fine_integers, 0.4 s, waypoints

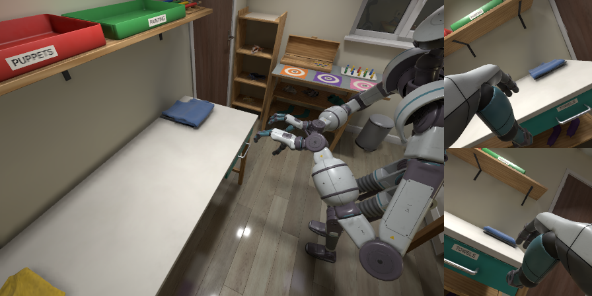R 595 -136 842, 77 11 -63, 63 -2 78, 67, tips 21 15 153, 30 102 155, 6 102 155. L 584 174 943, 49 -12 -86, -87 1 -50, 96, tips 21 0 153, 30 -115 155, 6 -116 155. Base. Camera 496 994 1649, 27 -68 -68, -91 -41 4
59531,-13589,84250,16927,17522,9251,6652,2108,1490,15335,3010,10169,15468,577,10194,15466,58384,17373,94314,-19329,20059,-6417,9565,2118,33,15316,2975,-11538,15485,609,-11607,15460,0,0,0

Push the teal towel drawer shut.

59283,-13557,85245,17109,17713,8998,7345,2104,1077,15336,3013,10581,15470,575,10605,15465,58337,17471,94398,-19328,20058,-6416,10424,2112,526,15316,2974,-12163,15488,592,-12038,15461,0,15,1
